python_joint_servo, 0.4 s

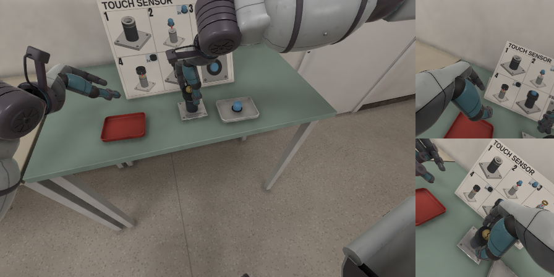R joints 143 60 -110 128 57 -68 77, 682 -196 81, 0 2 -100, 100 1 0, 65, tips 21 15 153, 30 100 155, 6 101 155. L joints 76 37 -37 125 32 -70 93, 755 28 123, 26 -72 -64, -95 -31 -3, 32, tips 21 -22 153, 21 -95 154, 8 -54 93. Torso joints 281. Base. Camera 244 -35 442, 54 -28 -79, -46 -89 0
right.servo_j([2.490, 1.041, -1.915, 2.234, 1.002, -1.184, 1.336])
right.gripper.move(0.065)
right.move_thumb(0.021, 0.015, 0.153)
right.move_index(0.030, 0.100, 0.155)
right.move_middle(0.006, 0.101, 0.155)
left.servo_j([1.326, 0.652, -0.651, 2.176, 0.562, -1.227, 1.621])
left.gripper.move(0.032)
left.move_thumb(0.021, -0.022, 0.153)
left.move_index(0.021, -0.095, 0.154)
left.move_middle(0.008, -0.054, 0.093)
torso.move(0.281)
base.move(0.000, 0.000, 0.000)

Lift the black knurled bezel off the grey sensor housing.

right.servo_j([2.494, 0.811, -1.901, 2.162, 1.132, -1.725, 2.167])
right.move_middle(0.005, 0.101, 0.155)
left.servo_j([1.339, 0.651, -0.647, 2.181, 0.570, -1.237, 1.622])
left.move_thumb(0.021, -0.021, 0.153)
left.move_middle(0.008, -0.055, 0.093)
torso.move(0.275)
